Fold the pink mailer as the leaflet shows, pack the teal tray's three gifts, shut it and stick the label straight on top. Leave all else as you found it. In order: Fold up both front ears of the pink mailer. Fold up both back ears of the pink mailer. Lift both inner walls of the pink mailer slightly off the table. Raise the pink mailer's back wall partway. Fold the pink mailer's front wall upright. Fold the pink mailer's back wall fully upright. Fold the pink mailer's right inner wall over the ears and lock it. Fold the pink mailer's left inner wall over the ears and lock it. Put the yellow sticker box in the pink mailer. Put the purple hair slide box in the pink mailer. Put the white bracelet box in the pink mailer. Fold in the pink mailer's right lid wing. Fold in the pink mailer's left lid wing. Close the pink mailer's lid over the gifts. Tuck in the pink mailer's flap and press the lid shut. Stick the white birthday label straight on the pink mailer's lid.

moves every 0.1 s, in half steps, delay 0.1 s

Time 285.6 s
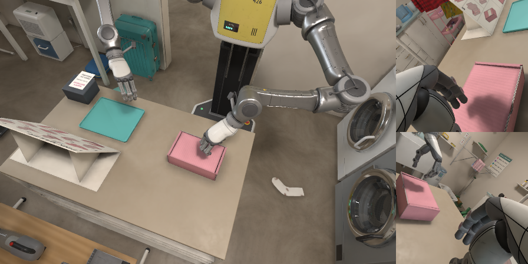C557 R439674410509595470540469414031t515527634i525575635m506574635r489575632e409599526 L526688360504600506588494548048t513481634i525417635m506417635r489416631e635633382

R469498537493510500500 L504498493499508502500
R470500536493510500500 L504498493499508502500
R470502536494510498500 L504498493499510502500
R470502536494510498500 L504498493499510502500
R464504541493512500500 L505498492499512502500e498486496
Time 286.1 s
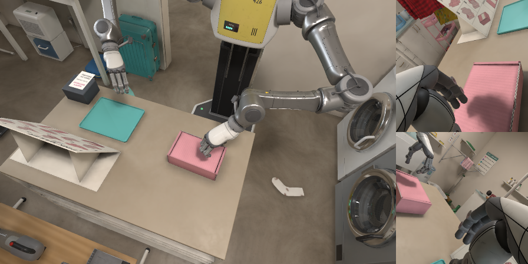C557 R430674419507593464531463412032t515526634i525575635m506575635r489575632e412604540 L526688358503600505592496540048t513481634i525417635m506417635r489416631e636631382

R460506548491514499500 L505498489499514502500
R455508552491514499500 L506498487499514502500
R447512561489516498500 L507498485499516502500
R435516572487520499500 L507498481499520502500
R428518580487522499500 L507496481498522503500
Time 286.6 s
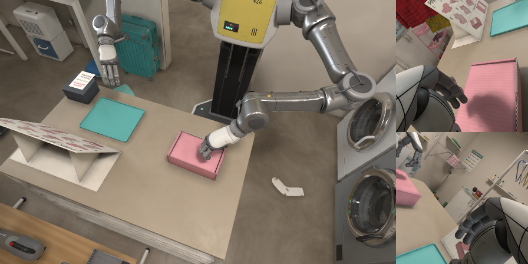C557 R417677432503589455519456412032t515526634i525575635m506575635r489575632e419616560 L527688354502600504596497527048t513481634i525417635m506417635r489416631e636628381

R428516580487522499500 L507496481500522504500
R429518578487522499500 L508498479500522504500
R427520577487522499500 L508498479498522503500
R427520577486522496500 L507498481499522502500
R427518577486522496500 L507498481499524502500
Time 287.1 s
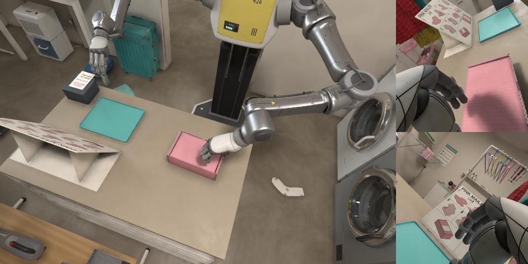C557 R397681452494583445501445417032t515526634i525575635m506575635r489575632e432631578 L529688349500600502600500507048t513481634i525417635m506417635r489416631e634626380

R429518578487522499500 L506498480498524503500
R429518578487524499500 L506498480498524503500
R429518578487524499500 L507498481499522502500
R431518575487522499500 L507498481499522502500
R453510551491514499500 L506498487499516502500
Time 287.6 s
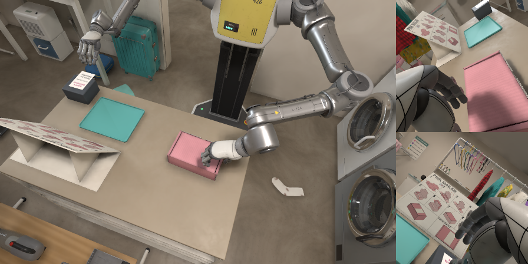C557 R376686472484576437484435426032t515526634i525575635m506575635r489575632e442643585 L530688343498600501599502485048t513481634i525417635m506417635r489416631e630627380

R482504521
hold
hold
R503496499500502500500
hold
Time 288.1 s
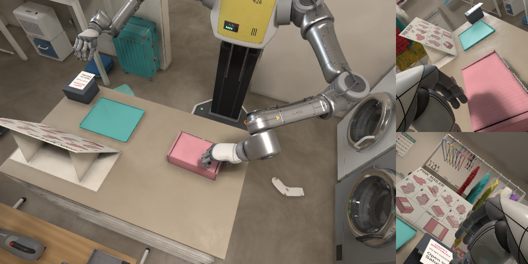C557 R372687477482574436480433428032t515526634i525575635m506575635r489575632e443644586 L530688342497600501598503480048t513481634i525417635m506417635r489416631e629628380

L503498499
L506498499
hold
hold
hold
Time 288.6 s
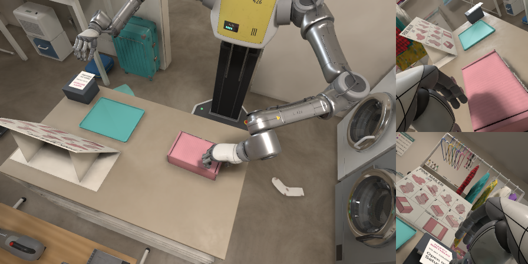C557 R372687477482574436479433429032t515526634i525575635m506575635r489575632e443644586 L530688341497600501598503480048t513481634i525417635m506417635r489416631e629628380

R502542501485502505500
R502584497473504509500t500501500i500499500m500499500r500499500
R501578484479504508500
R497540472t500503500r500497500
R494514468t501505500i500496500m500496500r500495500
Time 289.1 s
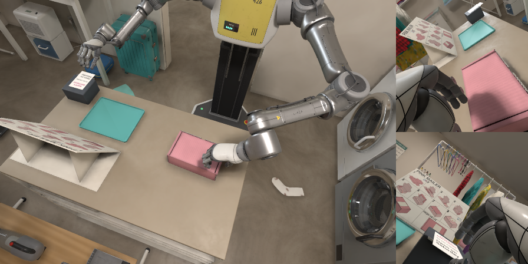C557 R371700474477564427481423439031t515527634i525574635m506574635r489575632e449664578 L530688342497600501598503480048t513481634i525417635m506417635r489416631e629628380

R495506471500500500500t500504499i500498500m500499500
R498500485t501508498i500496499m500498499
R500498496t500501500i500498500m500498500
Rt500501500m500499500
Rt500504499i499497499m500498500r500497500
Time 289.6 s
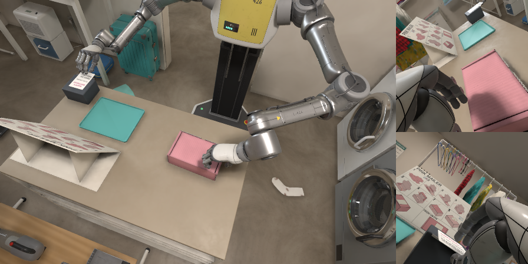C557 R370702469477564427481423439020t516534634i525570635m506571635r489570632e447665575 L530688341497600501598503480048t513481634i525417635m506417635r489416631e629628380

Rt500500501i500499500m500499500r500496500
Rt500502501i500496501m500496501r500494500
Rt500501501i500498501m500496501r500494500
Rt501504500i500495500m500495500r500494500
Rt501505500i500494500m500494500r500494500
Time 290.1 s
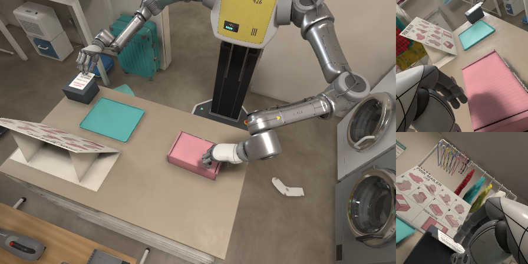C557 R370702469477564427481423438014t516536634i525566636m506567636r489563632e447665575 L530688341497600501598503480048t513481634i525417635m506417635r489416631e629628380

Rm500494500r500494500
Rt501504500i500494500m500494500
Rt501504500i500493499m500494499
Rt501504500m500494499
Rt500503499i500498499m500499499r500497499
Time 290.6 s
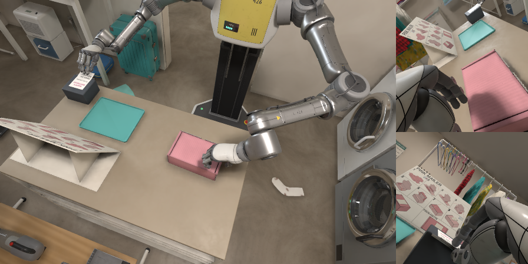C557 R370702469477564427481423438001t517541635i525558636m506558636r489556632e447665575 L530688341497600501598503480048t513481634i525417635m506417635r489416631e629628380

Rt501509497i499496498m500499499
Rt502515494i498493497m500497498
Rt501514494r500498499
R502496501t501514495i498492497m500495498r500497499
R502484501t501513496
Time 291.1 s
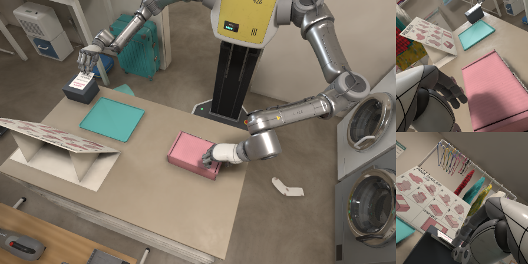C557 R370701469477564427482423439000t517543634i525558635m507558635r489556632e447665575 L530688341497600501598503480048t513481634i525417635m506417635r489416631e629628380

R501470498t501512496i499492497
R502458494t501512496r500496498
R499452490t500511496i499492497m499496498
R499448487t500511496
R498448485t500510496r500501500
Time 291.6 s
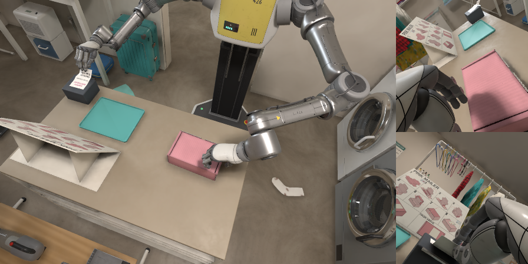C557 R369693467477564427481423438000t518545633i525557635m507557635r489552630e444660577 L530688342497600501598503480048t513481634i525417635m506417635r489416631e629628380

R498446485t500510496
R499440487t500510496
R502434494t500511496
R503432499t500511496
R503454502t500511496
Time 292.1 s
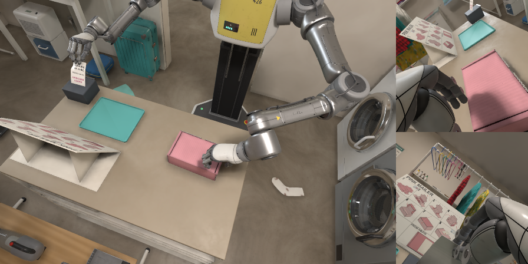C557 R368678464477565427481424438000t518545633i525556635m506557635r489553630e441652579 L530688341497600501598503480048t513481634i525417635m506417635r489416631e629628380

Rt500510496
Rt500510496
Rt500510496
Rt500511496
Rt500511496
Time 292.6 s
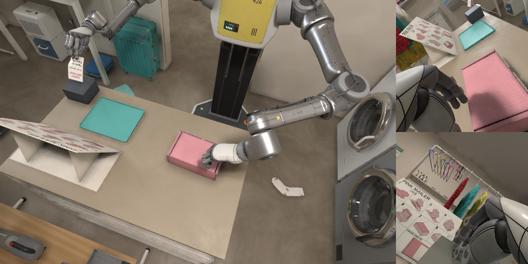C557 R368674464477564427481423438000t518545633i525556635m506557635r489553630e441651579 L530688341497600501598503480048t513481634i525417635m506417635r489416631e629628380

R504496500t499511496
R506494502t499510496
Rt499510496
Rt499510496
Rt499511496
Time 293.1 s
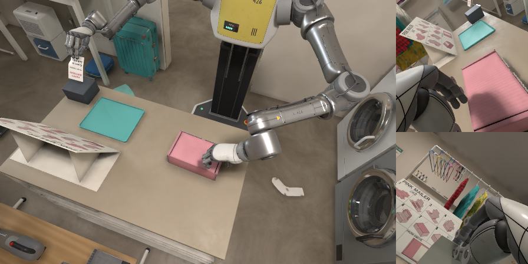C557 R369674464477564427481423438000t518544633i525556635m506557635r489553630e441651580 L530688341497600501598503480048t513481634i525417635m506417635r489416631e629628380

Rt499511496
R522498488t499511496
R558498466t499510496
R584498450t499510497
R594498446500502500500t499510497
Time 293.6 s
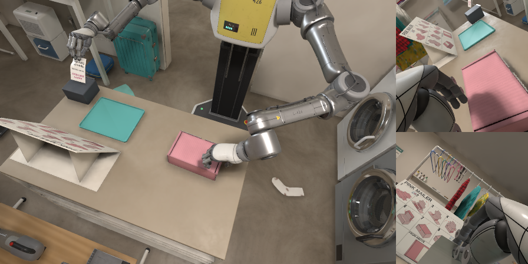C557 R376674459477564427481423438000t518544633i525556635m506557635r489553630e444656580 L530688342497600501598503480048t513481634i525417635m506417635r489416631e629628380

R594498446t499510497
R594498446t499511496
R594498446500500500500t499511496
R594498446t499510496
R592498445498502499500t498510496
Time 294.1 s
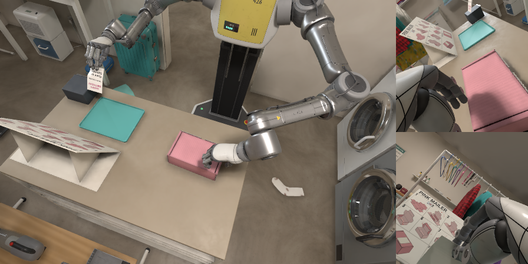C557 R400674444476565428480424439000t518544633i525556635m506557635r489553630e452671575 L530688341497600501598503480048t513481634i525417635m506417635r489416631e629628380

R592498445t498510496
R594498446500500500500t498510496
R594498446t498510496
R592498445500500500500t498510497e521552442
R592498445t498510497e524552437
